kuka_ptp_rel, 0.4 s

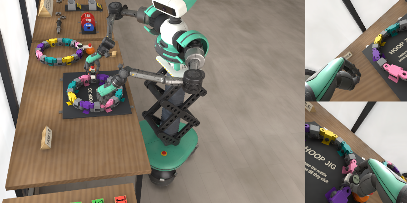R joints 95 55 -103 119 44 -75 90, 497 -176 85, -1 0 -100, 97 -26 -1, 25, tips 15 26 124, 24 65 126, 6 67 125, -10 40 61, -21 40 55. L joints 92 62 -88 105 70 -55 29, 563 218 151, 1 1 -100, -95 32 0, 0, tips 16 -45 122, 24 -53 126, 5 -49 125, -10 -41 60, -22 -40 55. Torso joints 249. Base. Camera 1001 1449 1187, -40 -68 -62, -89 45 8

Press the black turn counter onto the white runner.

R: PTP_REL {A1 -0.02, A2 0.11, A3 0.04, A4 0.50, A5 -0.09, A6 -0.30, A7 0.26}
R: GRIP(10.4)
R: SET_thumb({thumb_x -1.5, thumb_y -4.3, thumb_z 1.4})
R: SET_index({index_x 0.4, index_y 3.3, index_z 0.4})
R: SET_middle({middle_x 0.2, middle_y 2.4, middle_z 1.3})
R: SET_ring({ring_x 0.1, ring_y 0.9, ring_z -3.5})
R: SET_little({little_x -0.8, little_y 0.7, little_z -3.1})
L: GRIP(0.3)
